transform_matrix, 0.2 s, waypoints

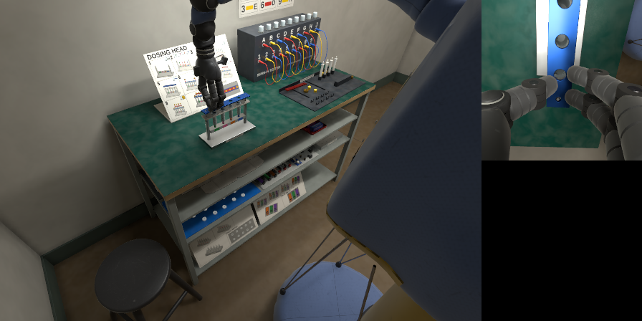R 724 68 973, -3 0 -100, -100 7 3, 9, tips 0 -16 177, 15 15 179, -15 15 179. Base. Camera 25 554 1474, 54 -49 -68, -67 -74 -1
matrix: -0.074 -0.997 -0.027 0.724 -0.997 0.074 -0.003 0.068 0.005 0.026 -1.000 0.973; gripper: 0.009; thumb: 0.000 -0.016 0.177; index: 0.015 0.015 0.179; middle: -0.015 0.015 0.179
base: 0.000 0.000 0.000

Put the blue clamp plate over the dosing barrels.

matrix: -0.074 -0.997 -0.026 0.724 -0.997 0.074 -0.004 0.068 0.006 0.026 -1.000 0.967; gripper: 0.000; thumb: 0.000 0.001 0.169; index: 0.015 0.001 0.173; middle: -0.015 0.002 0.173
